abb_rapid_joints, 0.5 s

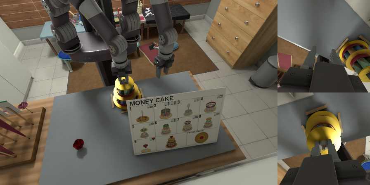R joints -41 20 29 85 0 46 48, 376 82 177, 0 0 -100, -14 -99 0, 24. L joints 20 9 28 108 1 35 0, 372 301 175, 0 -1 -100, 34 -94 1, 44. Torso joints 673. Base. Camera 868 65 725, -58 11 -81, 23 97 -3
T_ROB_R: MoveAbsJ [-40.6,19.6,29.3,85.0,0.0,46.1,48.5], vmax, fine, tool0;
T_ROB_R: g_MoveTo 24.4;
T_ROB_L: MoveAbsJ [19.8,8.5,28.0,108.3,0.7,35.1,-0.4], vmax, fine, tool0;
T_ROB_L: g_MoveTo 44.0;
Set_torso [673.5];
Set_base [0.0,0.0,0.0];

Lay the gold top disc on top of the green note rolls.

T_ROB_R: MoveAbsJ [-40.6,20.7,29.1,84.2,-0.1,46.8,48.6], vmax, fine, tool0;
T_ROB_R: g_MoveTo 20.1;
Set_base [-0.1,0.0,0.0];
